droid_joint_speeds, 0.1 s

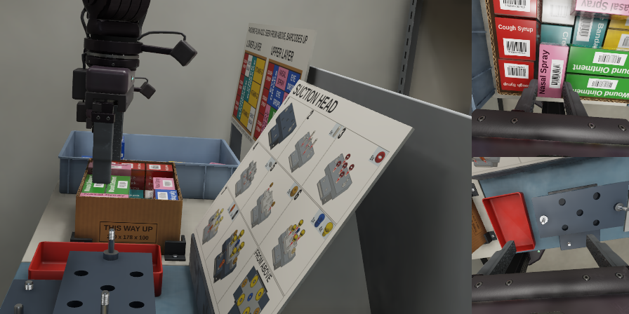R joints 109 73 -117 113 -79 1 129, 409 -348 221, 0 0 -100, 0 -100 0, 110. L joints 93 24 -122 116 -61 -10 2, 347 80 116, 1 1 -100, 6 -100 -1, 38. Torso joints 833. Base. Camera 491 -1118 409, 10 97 -22, 99 -8 9

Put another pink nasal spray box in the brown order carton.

[-0.02, 0.00, -0.01, 0.00, 0.03, -0.02, 0.00, 0.00, -0.03, -0.01, -0.02, -0.02, 0.02, -0.03, -0.01, 0.70, 0.010, 0.000, 0.000, 0.00]
